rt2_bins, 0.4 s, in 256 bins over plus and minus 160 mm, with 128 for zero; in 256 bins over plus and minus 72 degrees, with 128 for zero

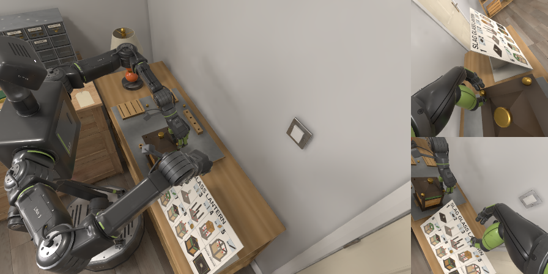R 523 -262 432, 0 1 -100, 65 76 1, 41, tips 15 19 124, 24 75 126, 6 75 125, -10 41 66, -22 39 59. L 505 30 207, 1 0 -100, -58 82 0, 19, tips 15 -30 125, 24 -63 125, 7 -64 126, -9 -40 66, -21 -39 59. Base. Camera 443 -654 1130, 17 60 -78, 98 -17 8

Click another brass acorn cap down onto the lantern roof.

0 128 128 128 128 128 128 145 128 128 128 128 128 128 128 128 128 128 128 128 128 128 128 128 129 135 128 128 128 205 128 128 128 128 128 128 128 128 128 128 128 128 128 128 128 128 128 128
